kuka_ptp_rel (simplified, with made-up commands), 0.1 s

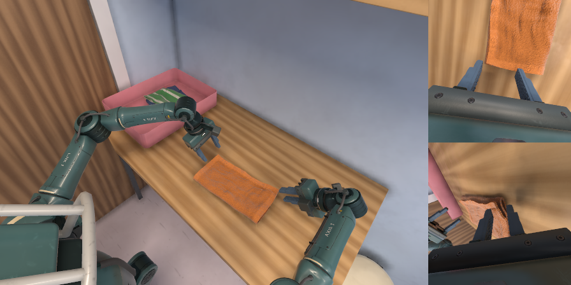R joints 96 20 -92 23 -40 91 6, 644 -161 805, -1 74 -67, 1 -67 -74, 26. L joints 111 32 -94 78 -75 80 -46, 575 125 851, 27 -25 -93, -96 1 -28, 61. Torso joints 108. Base. Camera 181 -261 1475, 50 47 -72, 70 -72 2

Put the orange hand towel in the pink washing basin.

R: PTP_REL {A1 0.17, A2 0.83, A3 0.26, A4 0.76, A5 0.18, A6 0.50, A7 -0.34}
R: GRIP(36.0)
